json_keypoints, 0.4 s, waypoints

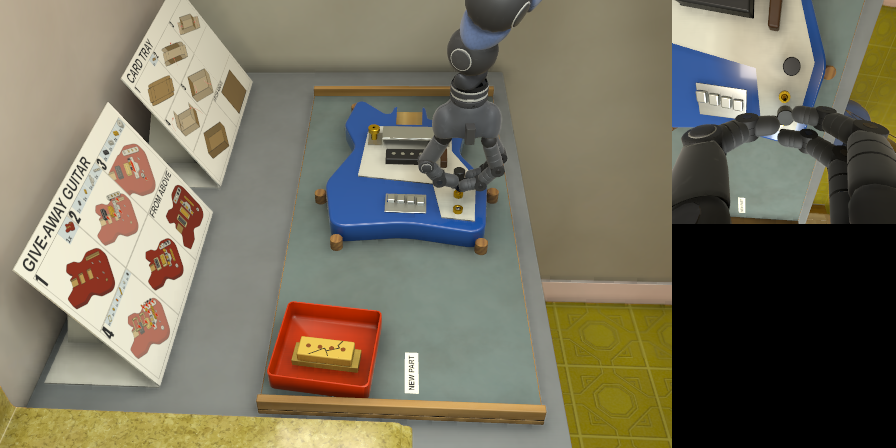R 668 -233 99, -1 0 -100, -94 -34 1, 5, tips 0 -17 159, 15 18 161, -15 3 158. Base. Camera 490 762 911, 29 -68 -67, -93 -35 -5
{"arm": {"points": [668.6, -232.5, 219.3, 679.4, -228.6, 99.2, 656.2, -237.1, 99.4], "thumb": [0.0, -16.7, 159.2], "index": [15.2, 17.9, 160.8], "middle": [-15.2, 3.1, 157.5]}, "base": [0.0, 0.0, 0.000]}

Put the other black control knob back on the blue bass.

{"arm": {"points": [671.3, -239.8, 215.3, 680.1, -236.9, 95.2, 661.3, -243.7, 95.3], "thumb": [0.0, -11.7, 156.7], "index": [15.2, 10.0, 156.8], "middle": [-15.2, 3.6, 157.7]}, "base": [0.0, 0.0, 0.001]}
